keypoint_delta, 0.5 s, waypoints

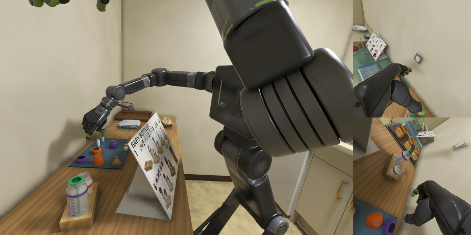R -349 300 681, -37 93 3, -9 -1 -100, 34, tips 14 13 125, 15 80 126, 6 43 74, -10 40 66, -22 39 59. L -176 -105 300, -70 58 41, 43 -12 90, 96, tips 15 12 123, 21 -106 124, 4 -106 125, -13 -107 122, -28 -104 102. Base. Camera 1300, 2 26 97, 100 -9 0

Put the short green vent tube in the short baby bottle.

R436513678530500529488500543t500500500i500500500m500500500r500500499l500500500 L500500501 B500500500
